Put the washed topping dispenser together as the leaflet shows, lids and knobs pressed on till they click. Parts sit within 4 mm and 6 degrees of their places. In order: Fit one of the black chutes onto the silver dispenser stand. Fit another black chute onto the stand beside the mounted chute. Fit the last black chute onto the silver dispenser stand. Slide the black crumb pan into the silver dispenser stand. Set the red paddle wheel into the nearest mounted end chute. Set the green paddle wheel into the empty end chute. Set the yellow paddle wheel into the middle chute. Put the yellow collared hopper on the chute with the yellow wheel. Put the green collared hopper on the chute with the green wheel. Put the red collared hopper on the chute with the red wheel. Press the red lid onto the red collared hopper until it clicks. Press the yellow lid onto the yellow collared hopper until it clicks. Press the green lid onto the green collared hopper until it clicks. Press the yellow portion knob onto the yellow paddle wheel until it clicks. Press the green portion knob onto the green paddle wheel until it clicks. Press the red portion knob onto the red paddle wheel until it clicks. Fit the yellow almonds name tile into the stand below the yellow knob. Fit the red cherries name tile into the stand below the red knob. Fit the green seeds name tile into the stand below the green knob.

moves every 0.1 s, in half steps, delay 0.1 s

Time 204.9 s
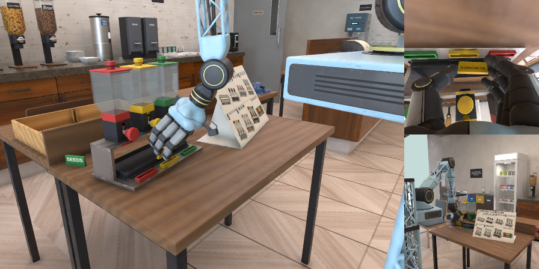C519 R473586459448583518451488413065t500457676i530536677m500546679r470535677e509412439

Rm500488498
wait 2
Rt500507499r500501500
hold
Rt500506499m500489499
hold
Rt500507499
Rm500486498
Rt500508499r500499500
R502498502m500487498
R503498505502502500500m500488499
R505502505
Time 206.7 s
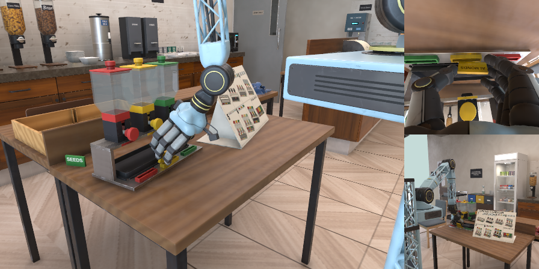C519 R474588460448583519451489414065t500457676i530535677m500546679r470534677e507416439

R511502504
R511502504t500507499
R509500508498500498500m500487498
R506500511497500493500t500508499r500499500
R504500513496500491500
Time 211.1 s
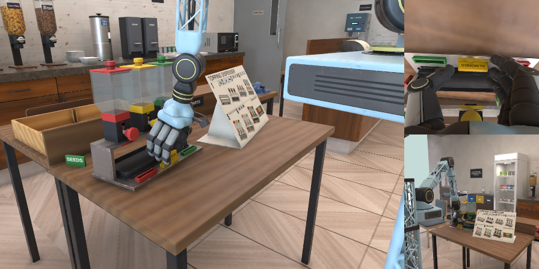C519 R474587463476596514448499415079t500448676i530549678m500551678r470549678e513406437

R535422522499468504500
R538428525501468504500e592440551
R531444522502472502500e577454536
R522456514502476502500e567466532
R523458518500478502500e572470539
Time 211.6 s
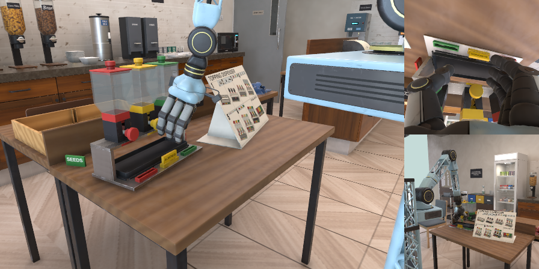C519 R481570468471595509470499405078t500448676i530549678m500550678r470549678e533393446

R523456518499478504500e575472544
R520464516502480502500e571478545
R514472513502484502500e564486542
R512476510500486502500
R512476510500486502500
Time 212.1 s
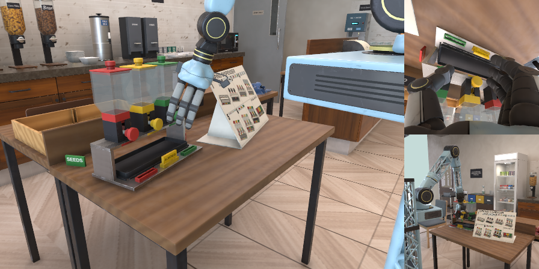C519 R486561471468595505486500401078t500448676i530549678m500550678r470549678e550388456

R514474513502488502500
R512476510502488500500
R510476510502486500500
R512476512502486502500
R514476515502486502500
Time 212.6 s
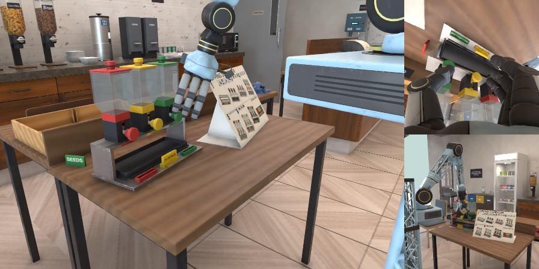C519 R489555474467594502498502400078t500448676i530549678m500550678r470549678e566386465

R512474512502486502500e583514556
R510474514502486502500e585518556
R511474516502484502500e579516547
R512476514502484502500
R511472516502484502500
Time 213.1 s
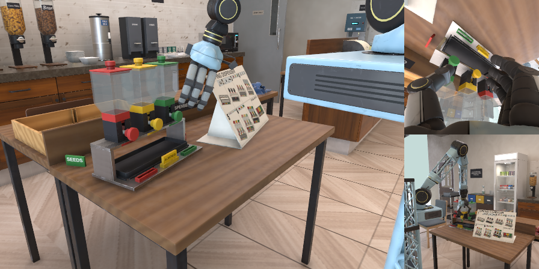C519 R492548478465594500511504401078t500448676i530549678m500550678r470549678e585389476

R513468521504480503500
R514462525504478503500
R513460527504476501500
R513460529506474501500
R511450543508466501500
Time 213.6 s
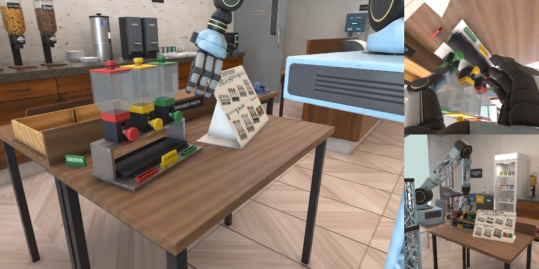C519 R495539483464593496529507405078t500448676i530549678m500550678r470549678e606396485

R509436561511454498500
R498432581513448494500
R484444591514446490500
R463464593515448486500
R452484597513452482500
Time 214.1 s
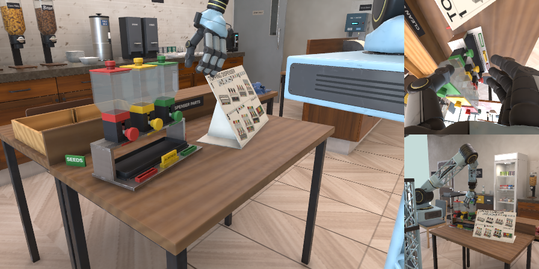C519 R495524501471595492566514426078t500448676i530549678m500550678r470549678e618411497

R442510597512456478500
R437536592512460476500
R439564580510468477500
R447584568507474481500e398576536
R460604552506480487500e416584536
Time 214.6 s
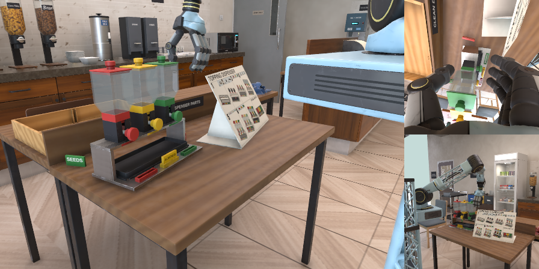C519 R482531524491599492589504455078t500448676i530549678m500550678r470549678e593429509

R471622539503484492500
R482632523503488496500
R490638512500492498500
R497636506500494502500e478580522
R500630500499496504500e488582522
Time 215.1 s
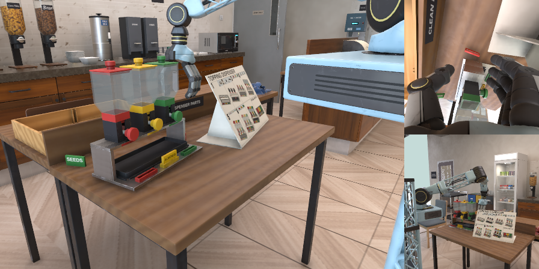C519 R476562531498600492594499466078t500448676i530549678m500550678r470549678e582450516

R505612497499498504500
R503592494499500504500
R503564494
R502540498
R500518500
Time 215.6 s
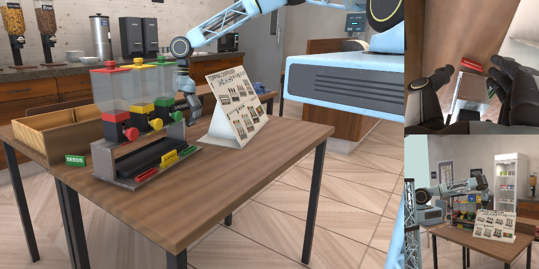C519 R477586531495599490595501468078t500448676i530549678m500550678r470549678e581462519

hold
hold
hold
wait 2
R500510498
R499522496
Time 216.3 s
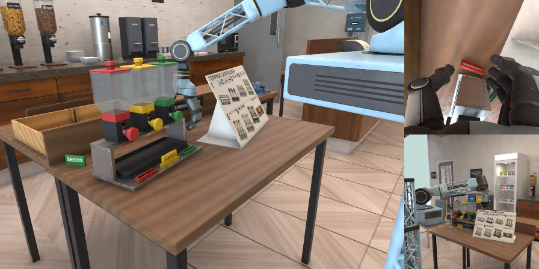C519 R477587531495599491595502468078t500448676i530549678m500550678r470549678e580463519

R499534496e495524503
R498536498t500502500i500498500m500498500r500498500e495526503
R500528500t500505500i500495500m500495500r500495500e495524503
R500518500t500508500i500491500m500492500r500491500e498514502
R500508500t500511500i500489500m500489500r500489500e498502500
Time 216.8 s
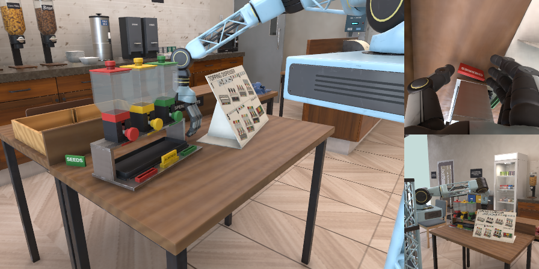C519 R477595530495599490595501468073t500451676i530547678m500547678r470547678e579468520

Rt500503500i500499500m500498500r500498500
Rt500513497i500494499m500493499r500494499
Rt500524494i500489498m500489498r500488498
Rt500532490i500484497m500484497r500482496
Rt500526493r500479496
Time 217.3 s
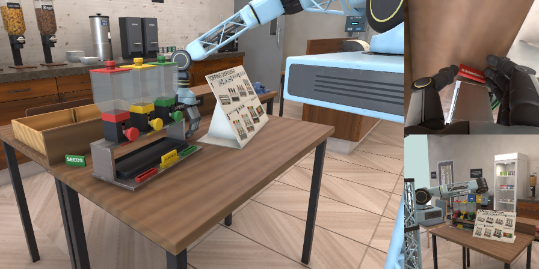C519 R477595530495599490595502468048t500462675i530534677m500534677r470545679e579468520

Rt500521494i500491498m500491498
R502492500t500512497i500498500m500498500r500476497
R502480500t500506499i500503501m500503501r500479497
R500450500502504500500t500502500i500506502m500507502r500481498
R500420500502508502500t500501500i500507502m500507502r500483498e519450495
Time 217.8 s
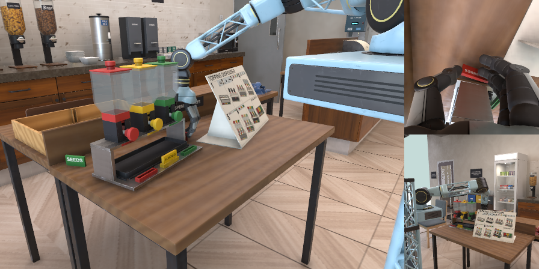C519 R477594530495599490595502468035t500467674i530525675m500525675r470549679e579467519

R502390502500512502500t500501500i500506501m500506501r500485498e530434491
R507374505500514502500t500502500i500504501m500504501r500487499e537422486
R511364508500516502500t500504499m500502500r500487498e536416482
R513362506500518502500t500508499i500499500m500499500r500484498e540416479
R517366507499522504500t500510498i500498499m500498499e545416476
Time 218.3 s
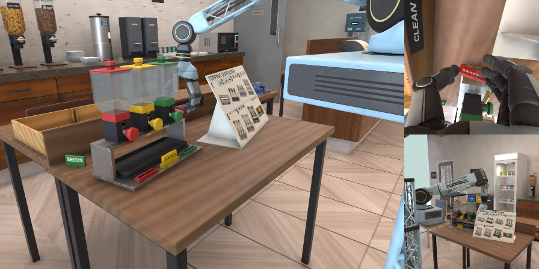C519 R478563531492599493590504457050t500460676i530533677m500533677r470543679e589445515

R520370504499526504500t500512498i500497500m500497500r500484498e548416470
R525380496499530506500i500498500e551418466
R528396489499534506500t500511498m500499500r500485498e551422465
R528420481499536508500t500509498r500487498
R525440472499538508500t500507499i500501500m500502500r500488498
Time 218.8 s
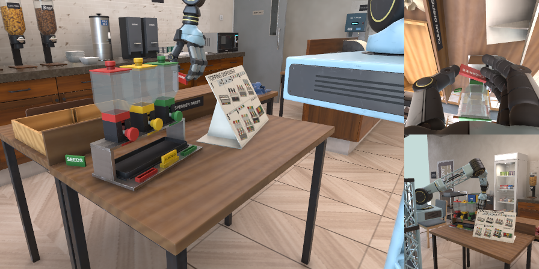C519 R484533531485599496575509435046t500461676i530530677m500530677r470544679e601424507

R523460462497538508500t500506499i500502500
R522474457497538508500t500505499m500502500r500489498
R519488451496538509500i500502500
R518498446496538511500t500506499i500501500r500487498
R513506437494538511500t500508499i500499500r500485498
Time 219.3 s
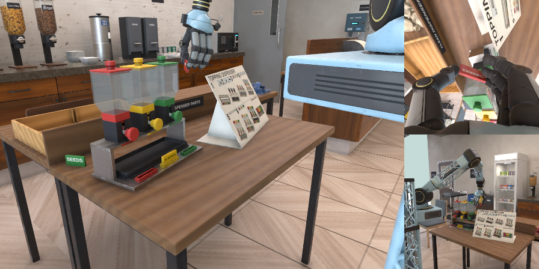C519 R490525520477597501548512413049t500460676i530532677m500532677r470543679e608408496

R510516433494538511500t500510498m500499500e501454460
R504526423492536511500i500498500r500485497
R499534416492536511500
R493540413492532509500r500487498
R489546413494530509500t500509498r500488498
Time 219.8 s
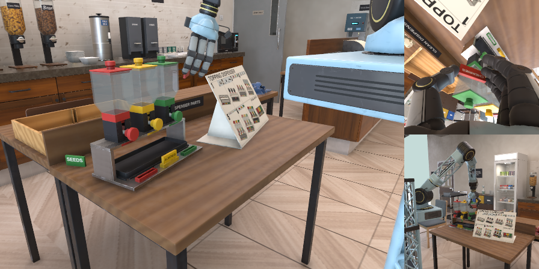C519 R491531502469595505515511402048t500460676i530531677m500532677r470543679e602395484

R486546420495524507500i500501500e425462456
R484540430495518505500t500508499e434480472
R483538438495514505500e442494485
R482538442495512505500e445502492
R480538442497512504500r500487498e449510501
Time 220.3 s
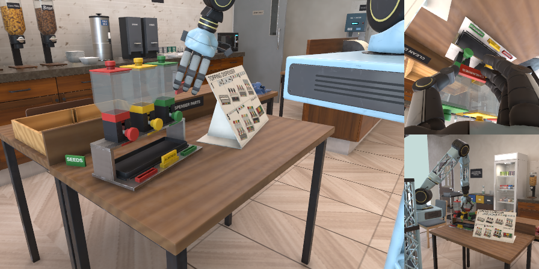C519 R487542483464593508497507400048t500460676i530531677m500532677r470543679e585390476

R479538445497510504500m500501500e450514505
R482534454497508504500
R482532456498506502500
R477538447498506502500
R471548436498508502500
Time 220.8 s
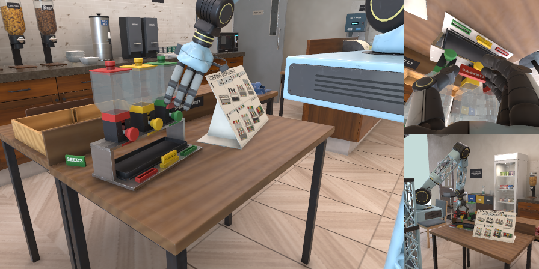C519 R482550472463592508490505401049t500460676i530531677m500532677r470543679e576393479

R463558424497508504500
R458566417497508504500
R453572412499508504500
R449576412500506502500
R449578412500504502500
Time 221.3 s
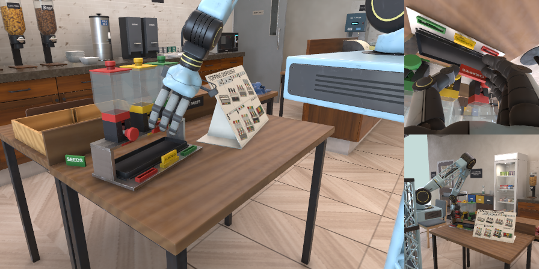C519 R471567451461592510482503402049t500460676i530531677m500532677r470543679e555421494

R452580418e402618515
R466568441500502502500e427598509
R482552466
R494536487
R498528498
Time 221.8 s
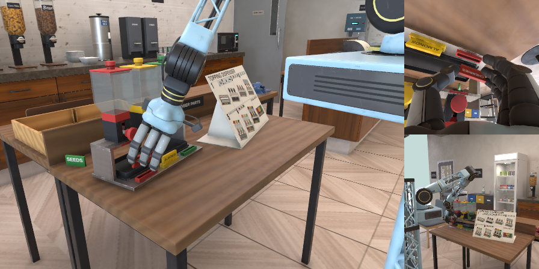C519 R462584435461591511480503402049t500460676i530532677m500532677r470543679e538442496

R500518500
hold
R502500500
hold
hold
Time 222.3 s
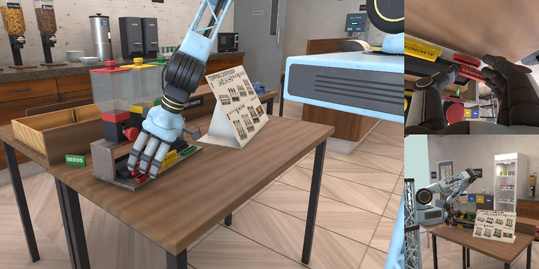C519 R462587435460591510481503402049t500460676i530532677m500532677r470543679e537444497

hold
hold
R502506502500498500500
R503510505500496498500
R505512505
R504510503
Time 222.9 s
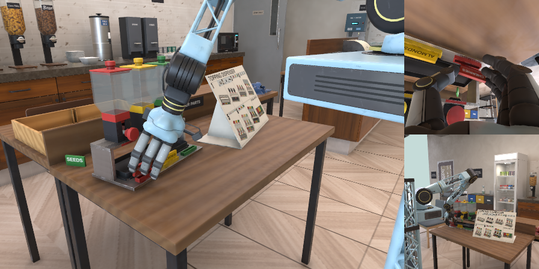C519 R463589436461592510482503402049t500460676i530532677m500532677r470543679e537445497

R508508503
R509504506
R511502506
R511502506
R509500508498500498500
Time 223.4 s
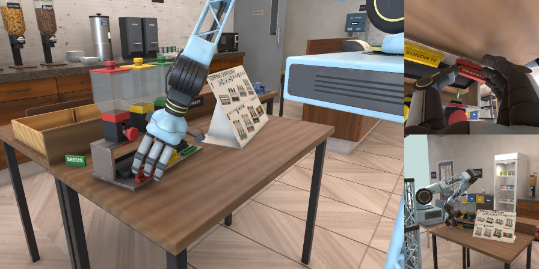C519 R465591437461592510483503402049t500460676i530532677m500532677r470543679e538446498

R506498511495500493500
R504498513494500489500
R500500510494502487500
hold
hold
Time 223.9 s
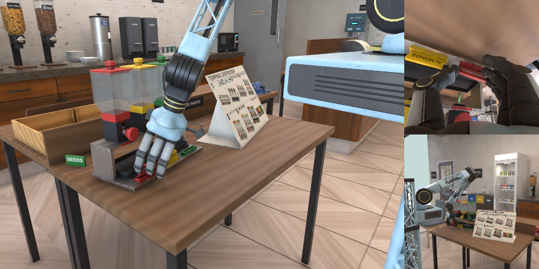C519 R465590439467594506482501402048t500461676i530532677m500532677r470544679e539441496

R502500502
hold
Rt500506499r500487498
Ri500501500
R502500502498500498500
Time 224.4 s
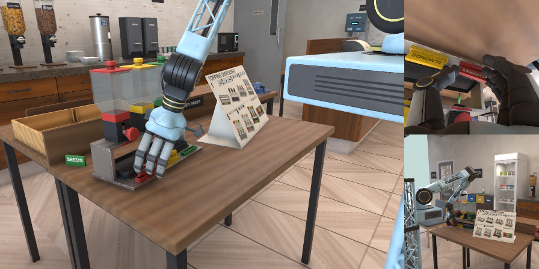C519 R465590439468595506482500402048t500461676i530532677m500532677r470544679e538440496

R497502504498500489500
R493502505495502481500
R487504504494502475500
R487504504494502475500
R487504502498502477500
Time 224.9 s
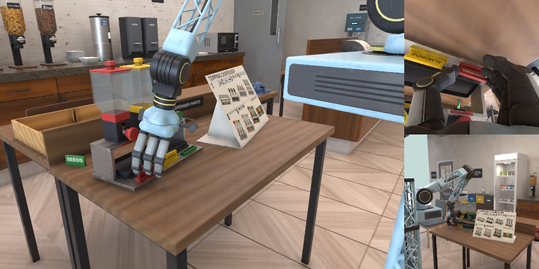C519 R464591440482598503482499402048t500461676i530532677m500532677r470544679e532434488

R492506501501502484500
R494506499502500490500
hold
hold
R500500498r500485498
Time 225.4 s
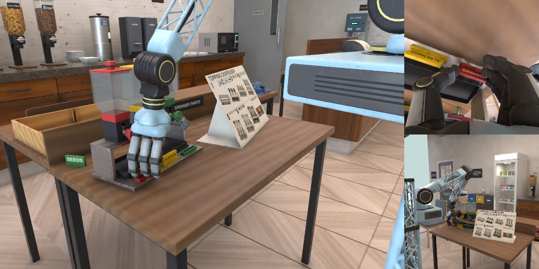C519 R463592440490599503481501402048t500461676i530532677m500532677r470544679e528436486

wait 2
Rt500508499i500499500m500499500
hold
Rt500506499r500489498
Rt500502500m500501500r500496500
R500502500t500499500i500501500r500501500
Ri500502500m500502500
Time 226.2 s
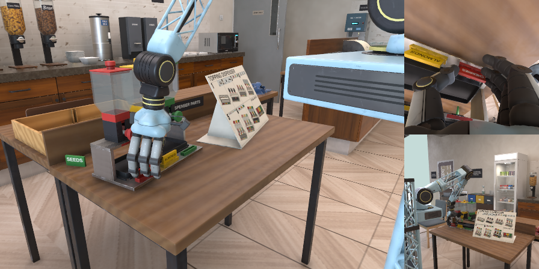C519 R463592440490599503481501402049t500460676i530532677m500532677r470544679e528436486

Rt500499500m500502500r500501500
Rt500499500i500503500m500502500
Rt500497500i500504500m500504500r500503500
Rt500493499i500509500m500509500r500507499
Rt500490499i500513500m500512500r500509499
Rt500493500i500511501m500511501r500506500
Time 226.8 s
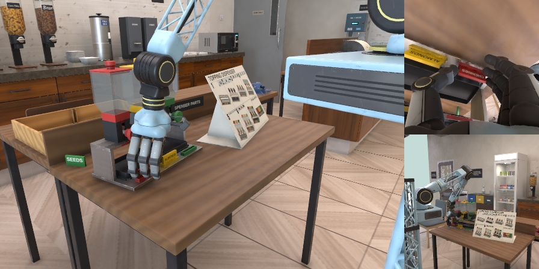C519 R463592440490599503481501402061t500455676i530539677m500539677r470549678e528436486

Rr500501500
R502496500t500499500r500498500
R502490500r500497500
R500482500r500497500
R500472500r500497500
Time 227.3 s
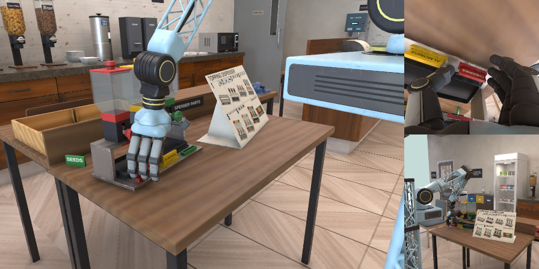C519 R463592440490599503481501402075t500450676i530547678m500548678r470551678e528435486

R500472500e512482500
R500478500r500498500e510488502
R500488502e506494501
Re502498500
hold
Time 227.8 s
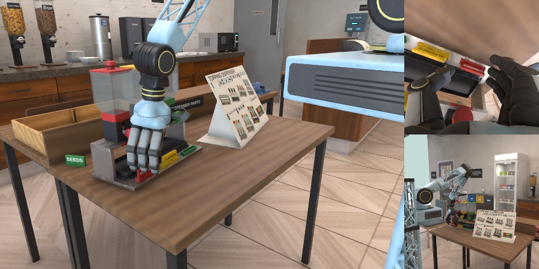C519 R463586440490599503481501402075t500450676i530547678m500548678r470549678e530432486

hold
hold
R500496500
R500486500e500486498
R500470500e500470498
R500454500e500456498
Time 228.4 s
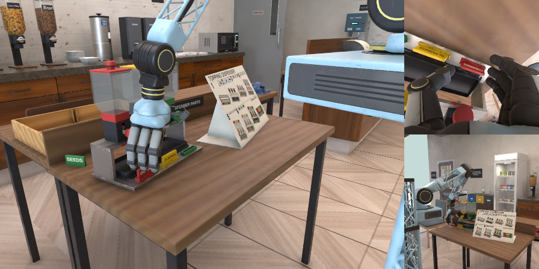C519 R463584440490599503481501402075t500450676i530548678m500548678r470548678e531429485

R500444500e504448499
R502448500e502452500
R502454498e500454500
R500458498e498458500
R500458500e498460500
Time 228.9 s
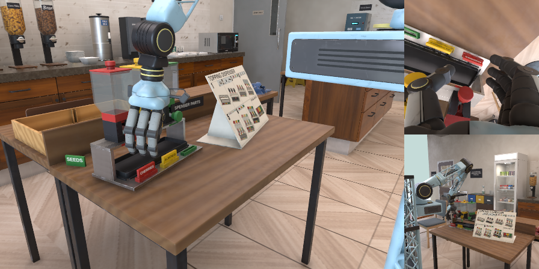C519 R463571440490599503481501402075t500450676i530548678m500548678r470548678e531416485

R500456500e500456500
R500456500e498456500
R500454500e498456500
R500460500e496460501
R502472500e494470501
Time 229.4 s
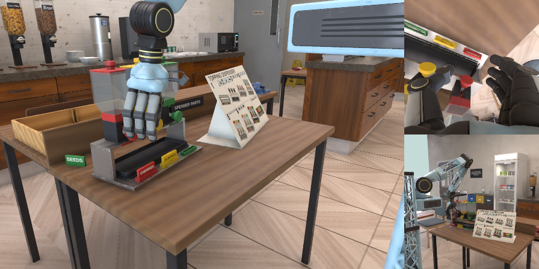C519 R463560440490599503481501402075t500450676i530548678m500548678r470548678e531405485

R500488500e496486501
R500496500e498496500
hold
hold
R500482500t500503500i500496500m500496500r500496500
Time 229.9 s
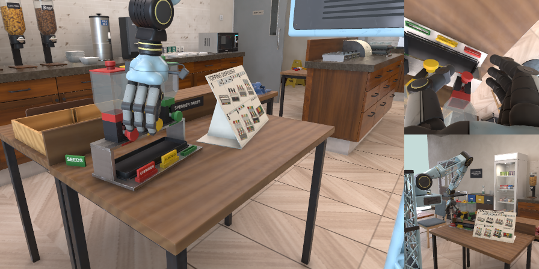C519 R463558440490599503481501402075t500450676i530548678m500548678r470548678e530403486

R498460502t500507500i500493500m500493500r500493500
R497422504498500500500t500510500i500490500m500490500r500490500e539454499
R495394503t500512500i500489500m500489500r500489500e557444502
R488376508496502497500t500512500i500488500m500488500r500488500e564442503
R480372511494502497500t500512500i500488500m500488500r500488500e560448503
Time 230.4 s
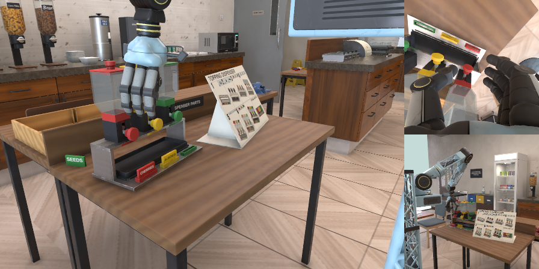C519 R462541440490599502481500402054t500460676i530537678m500537678r470537678e541392485

R467378516494500497500t500512500i500488500m500488500r500488500e550462505
R454388520494500497500t500511500i500494500m500495500r500494500e533478506
R435406523492500497500t500505500i500495500m500495500r500494500
R416426526492502497500t500502499i500498499r500498499
R398452526494502497500t500507498i500494499m500494499r500494499
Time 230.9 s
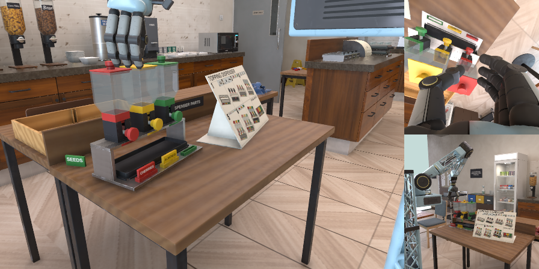C519 R452515444492600498481497402029t500473676i530525678m500525678r470525678e548386486

R386474524494502497500t500501500i500499500m500499500r500499500
R380500521t500506498i500497499m500498499r500497499e421572496
R380524523496500499500t500499501i500501500m500501500r500501500
R388548526496500499500
R397564530496502499500
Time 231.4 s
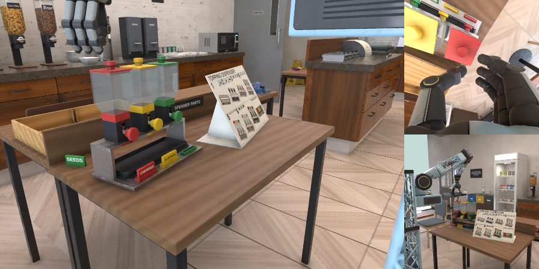C519 R421511451495600492480491402022t500477675i530521677m500522678r470521677e527405484

R410582535498502502500
R425596541498502502500e439600489
R440610542498502502500e448606493
R452620538498502502500e455606492
R464626532498500502500e463598489
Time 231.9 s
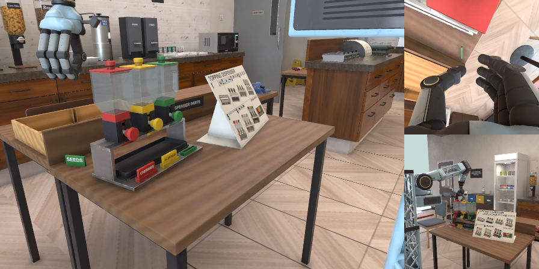C519 R401534460497599488478488403024t500475676i530522678m500522678r470522678e512431481

R475628528e466596488
R482630523e472594487
R486632520e474596485
R492624513500502500500e479588482
R497612508e483582481
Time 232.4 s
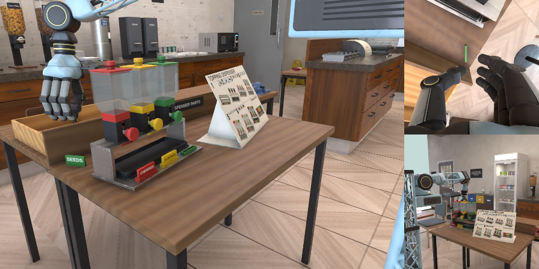C519 R396566466497599487479486403024t500475676i530522678m500522678r470522678e504456476

R499594504
R500570502
R500548502502500502500
R500530500
hold
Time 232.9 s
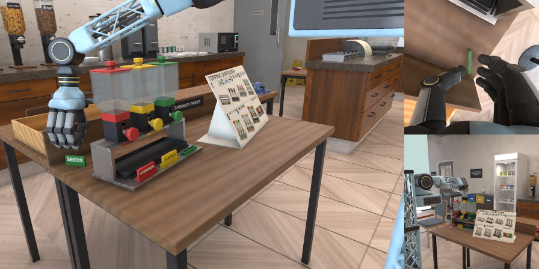C519 R395585466497599487478486403024t500475676i530522678m500522678r470522678e502468473

hold
hold
R500500500
hold
hold
hold
